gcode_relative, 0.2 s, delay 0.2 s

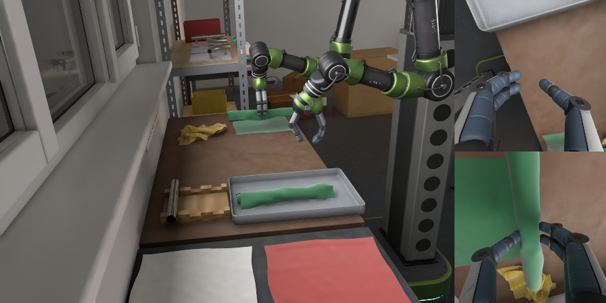R 475 -145 879, 0 17 -99, 1 99 17, 25, tips 0 -21 146, 12 21 147, -12 21 147. L 378 231 898, 0 0 -100, 94 -34 0, 28, tips 0 23 145, 12 -22 147, -12 -22 147. Base. Camera 677 1398 1370, -3 -92 -39, -100 6 -7

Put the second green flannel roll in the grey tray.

T1 G91 G1 X0.0 Y0.3 Z0.1 A0.0 B0.0 C0.0 S10.2
T2 G91 G1 X0.3 Y-0.1 Z-0.1 A0.0 B0.0 C0.0 S28.3
M100 (base) 0.3 8.4 0.0
